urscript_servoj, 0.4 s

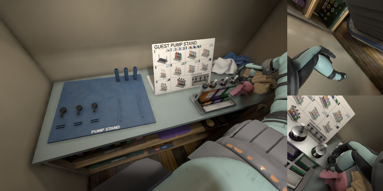R joints -11 63 62 63 97 -98 -6, 227 -782 982, 1 0 -100, 95 -32 1, 30, tips 12 18 104, 20 60 105, 5 61 105. L joints -37 9 -4 87 9 -43 3, 24 326 527, -48 23 -85, -86 5 50, 39, tips 13 -4 104, 12 -75 105, 6 -36 62. Torso joints 268. Base. Head -31 46. Camera 108 -44 1391, 52 -36 -77, -52 -85 5
servoj([-0.1882, 1.0936, 1.0841, 1.1028, 1.6860, -1.7130, -0.1120]) # right
rq_move(161) # right
set_thumb([0.012, 0.018, 0.104]) # right
set_index([0.020, 0.060, 0.105]) # right
set_middle([0.005, 0.061, 0.105]) # right
servoj([-0.6458, 0.1511, -0.0778, 1.5103, 0.1581, -0.7435, 0.0456]) # left
rq_move(131) # left
set_thumb([0.013, -0.004, 0.104]) # left
set_index([0.012, -0.075, 0.105]) # left
set_middle([0.006, -0.036, 0.062]) # left
set_torso([0.268])
set_base([0.000, 0.000, 0.0000])
set_head([-0.5476, 0.8034])

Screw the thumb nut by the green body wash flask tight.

servoj([-0.1920, 1.0901, 1.0850, 1.1106, 1.6813, -1.7096, -0.1005]) # right
rq_move(190) # right
set_thumb([0.012, 0.022, 0.104]) # right
set_index([0.020, 0.056, 0.105]) # right
set_middle([0.005, 0.055, 0.105]) # right
set_base([0.000, 0.000, -0.0001])
